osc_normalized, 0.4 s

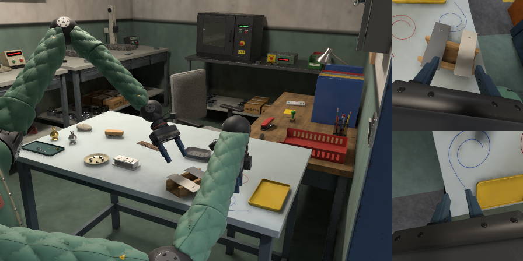R 869 38 109, 12 9 -99, 46 87 14, 32. L 690 272 116, 43 -56 -71, -80 -59 -2, 72. Camera 552 -936 676, 16 92 -35, 99 -16 3

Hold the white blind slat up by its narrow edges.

[0.191, 0.187, -0.139, -0.131, 0.121, 0.390, 0.42, 0.056, -0.069, -0.082, -0.001, 0.026, -0.034, -0.31]
